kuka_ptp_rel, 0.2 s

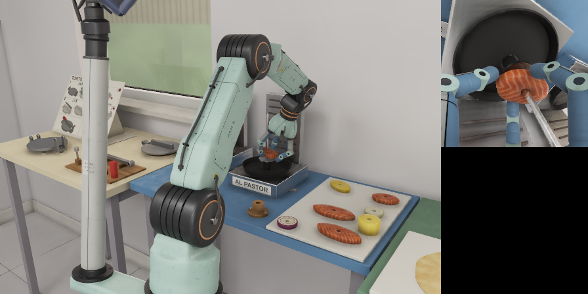R joints 6 23 84 28 63 -97, 544 40 113, 9 39 -92, 20 89 40, 49, tips 0 -30 145, 29 13 146, -31 15 146. Torso joints 194. Base. Camera -677 -420 580, 84 45 -32, 46 -89 -2

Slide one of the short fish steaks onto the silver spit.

PTP_REL {A1 -0.01, A2 0.39, A3 0.59, A4 0.26, A5 -0.88, A6 -0.52}
GRIP(53.0)
SET_thumb({thumb_x 0.0, thumb_y -5.1, thumb_z 0.9})
SET_index({index_x 5.3, index_y 2.1, index_z 0.2})
SET_middle({middle_x -4.7, middle_y 2.9, middle_z 0.4})
